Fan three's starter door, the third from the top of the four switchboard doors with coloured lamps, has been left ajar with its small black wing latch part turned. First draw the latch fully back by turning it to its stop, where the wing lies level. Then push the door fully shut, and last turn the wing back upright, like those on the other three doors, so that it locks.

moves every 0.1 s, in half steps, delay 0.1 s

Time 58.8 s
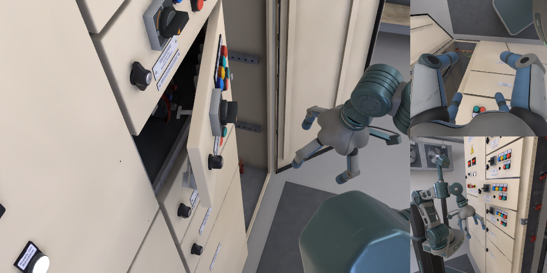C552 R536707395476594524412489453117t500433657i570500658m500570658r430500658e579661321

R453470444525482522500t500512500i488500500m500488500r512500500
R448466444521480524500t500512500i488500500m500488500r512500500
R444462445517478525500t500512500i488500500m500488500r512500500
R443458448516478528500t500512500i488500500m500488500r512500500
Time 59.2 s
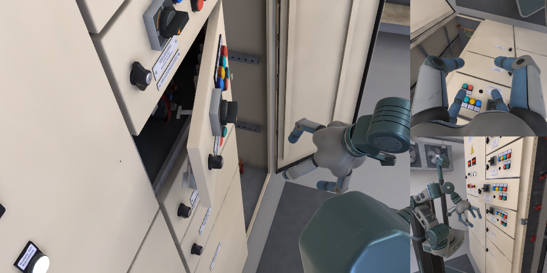C552 R525699383457583535421485440087t500449657i555500658m500555658r445500658e586670308

R444454450514480529500t500510500i488500500m500488500r512500500
R445450452513480531500t500505500i489500500m500489500r511500500
R447446455511482532500t500503500i494500500m500494500r506500500
R452444457512482534500t500502499i497500499m500497499r503500499
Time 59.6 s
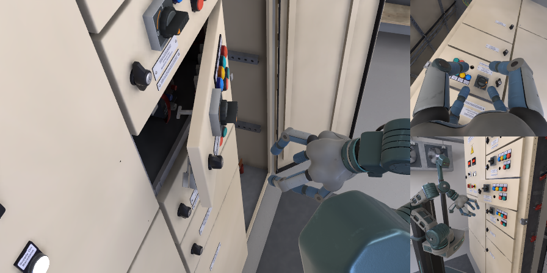C552 R513688373435567536435477427063t500459657i542500658m500542658r458500658e594676305

R456440458512484534500t500507499i492500498m500492498r508500498
R463436457512486534500t500500501i499500500m500499500r501500500
R465432458512486534500t500498501
R472430460512486534500
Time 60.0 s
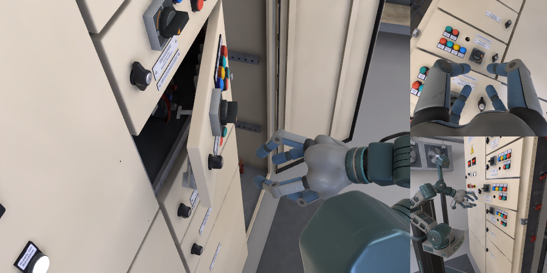C552 R503674364417546533450470419056t500463657i537500657m500537657r462500657e598681304

R480436463511488532500
R485446469509492527500
R490466480505494517500
R496486491502496510500
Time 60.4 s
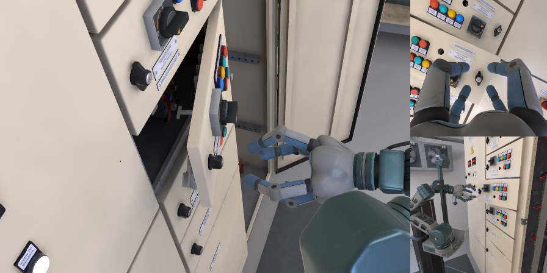C552 R499660356408525530463467413059t500460658i539500657m500539657r461500657e599687304

R501496497
hold
hold
R498504501
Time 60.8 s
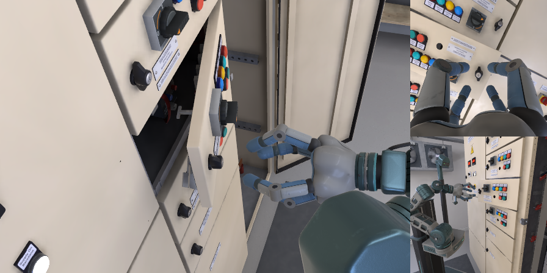C552 R499658356407522528465466412060t500460658i539500657m500539657r461500657e600687304

hold
Rt500502500i499500500m500499500r501500500
R490500502500496504500t500506500i495500500m500495500r505500500
R474498506499490513500
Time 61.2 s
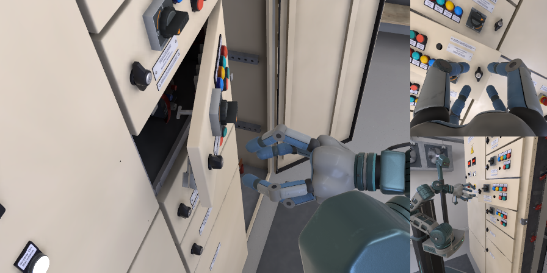C552 R498658356407522528466466412058t500461658i539500657m500539657r461500657e599687304

R461498510500486520500t500501500i499500500m500499500r501500500
R458496509500486520500t500505498i492500498m500492498r508500498
R458496509498486520500t500502500i499500500m500499500r501500500
R458500509499486522500t500505499i494500499m500494499r506500499
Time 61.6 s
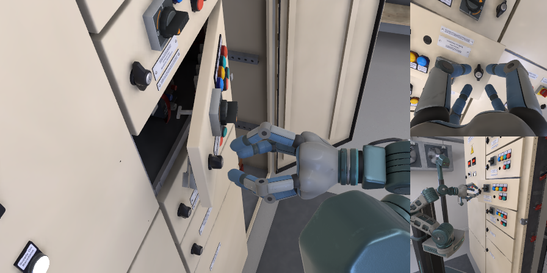C552 R490657357402509518479462410046t500467657i533500657m500533657r467500657e600686308

R464504507498490516500t500499501i501500501m500501501r499500501
R471504503499496507500t500500501
R479502502t500504501i492500501m500491501r509500501
R486502502t500505500
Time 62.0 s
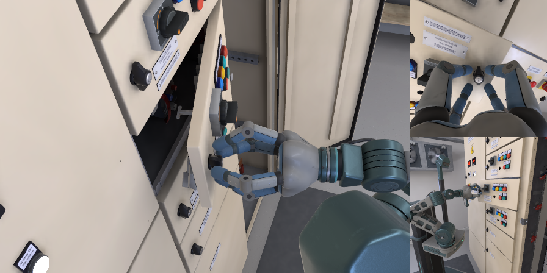C552 R483657358401500512489460409044t500468658i532500657m500532657r468500657e599685313

Rt500506500i495500500m500495500r505500500
Rt500502499i498500499m500498499r502500499
R500502500t500506498i492500497m500492497r508500497
Rt500511495i484500493m500483493r517500493
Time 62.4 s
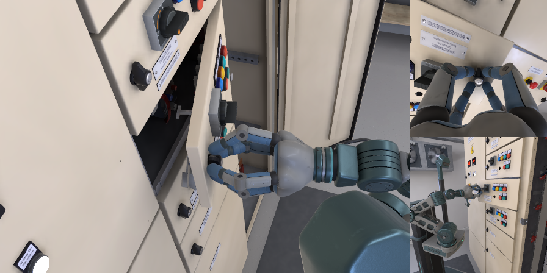C552 R481657358401500512489460409030t500474657i525500657m500524657r476500657e597686314

Rt500504501i501500501m500496501r504500501
Rt500501500i496500499m500497499r503500499
Rt500508496i483500492m500485492r516500492
Rt500517490i471500483m500473483r527500483
Rt500518490i470500481m500471481r529500481
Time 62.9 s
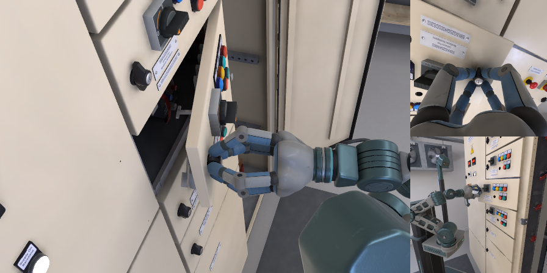C552 R481657358401500512489460409021t500479656i521500657m500519656r480500657e597686314

Rm500472482
Rt500516491i471500482
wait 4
R500504500
R501504502
hold
hold
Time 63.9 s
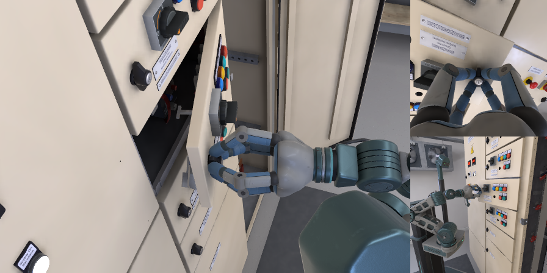C552 R481657358401500512489460409020t500480655i520500656m500519656r481500656e597686314

R501504502533500497500
R500504500568500491500
R501504502589500489500
R499504503597500488500
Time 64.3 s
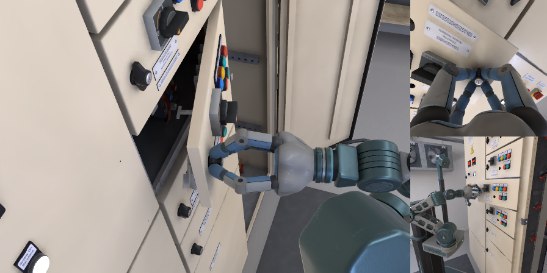C552 R482657358401500512488482402019t500480655i520500656m500519656r481500656e597685313

R499504503601500488500
R499504503597500488500e497498497
R501502502580502490500
R497502503560502492500
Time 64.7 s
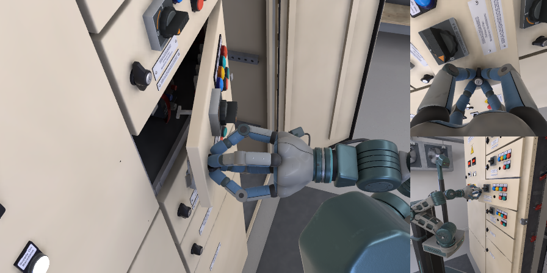C552 R481657358401500512490552415019t500480655i520500656m500519656r481500656e596684312

R478502505533508497500
R457502507513514499500
R438500508504522500500
R433500511502524499500
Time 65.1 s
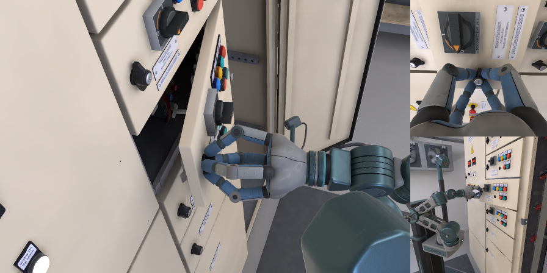C552 R477657358401500517489572432018t500480655i520500656m500518656r480500656e588691310

R430500514504526500500
R435500516504524500500
R450500515504516500500
R470500511502508499500t500515492i471501482r530501481
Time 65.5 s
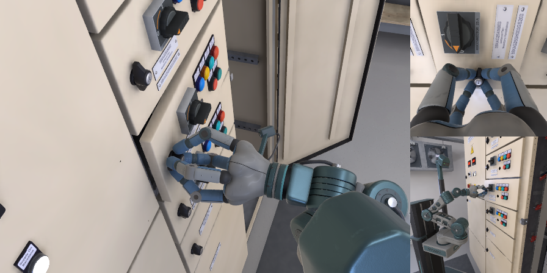C552 R462657361406500534477572435018t500480655i520500656m500518656r480500656e562698300

R488500507489504505500
R488500507472502512500t500516491r529500482
R490500506447500522500
R490502506423500532500
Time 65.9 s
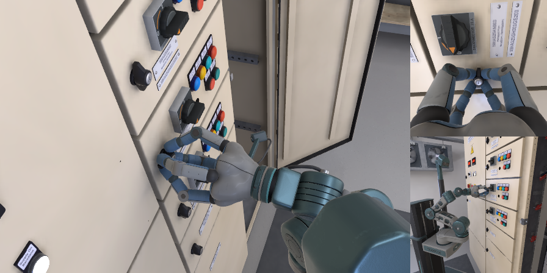C552 R460657362407501538471564428019t500480655i520500656m500518656r481500656e558698298

R490502506410502538500
R490502506405502538500
R490502506405500538500
R488502507405500538500
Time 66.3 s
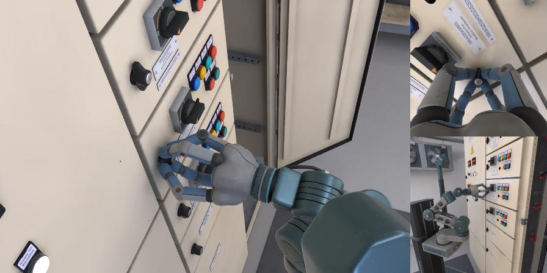C552 R460657362407500538463504407019t500480655i520500656m500518655r480500656e562699301

R488504507405502538500
R489504505409502536500
R487504505424500532500
R487504505443500524500
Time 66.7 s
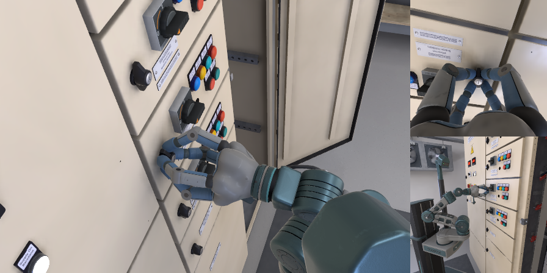C552 R460657362407500538471437428019t500480655i520500656m500518655r480500656e567700305

R487504505466500512500
Ri473500484m500473483r528500483
hold
hold
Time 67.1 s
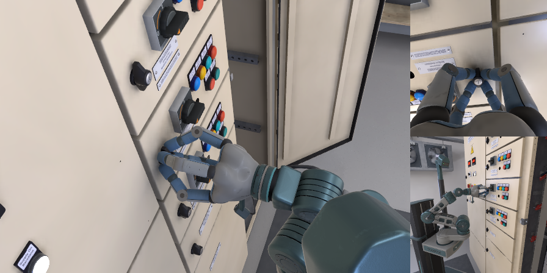C552 R460657362407500537478420445020t500479655i519500655m500518656r481500656e568700307

R491504504498500501500t500509496i486500493m500486493r514500493
R494504502502500499500t500499500i499500500m500501500r501500500
R494504502500500500500t500498500i502500500m500502500r498500500
Rt500496500i504500500m500504500r496500500
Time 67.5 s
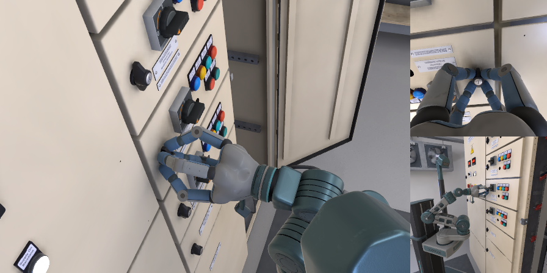C552 R460657362407500538477422442022t500478655i520500656m500519656r480500656e568701307

Rt500493500i508500500m500509500r492500500
Rt500491502i510500501m500511501r490500501
Rt500495502i511500502m500512502r489500502
R499502498497500499500t500491502i516500502m500516502r484500502
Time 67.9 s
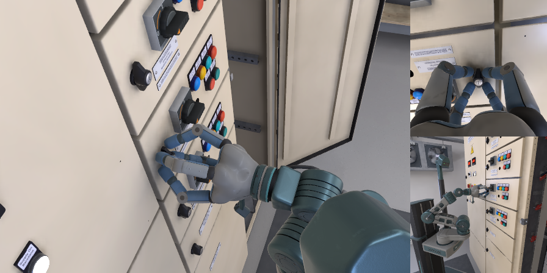C552 R460657362407500538477421443035t500471656i526500655m500526656r474500656e568700307

R518502492497498497500t500491501i515500501m500515501r485500501
R544498481495494493500t500491501i514500501m500514501r486500501
R575492471493490483500t500486500i513500500m500514500r487500500
R587490465492486475500t500489500i508500500m500508500r492500500
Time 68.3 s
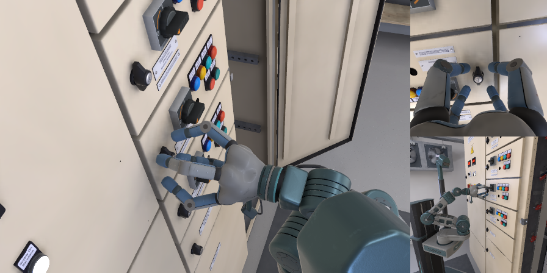C552 R464657360407503536476421444062t500462658i542500657m500543657r458500658e572702310

R585490469491484473500i504500500m500503500r496500500
R572490474492486475500
R541494485495492483500
hold
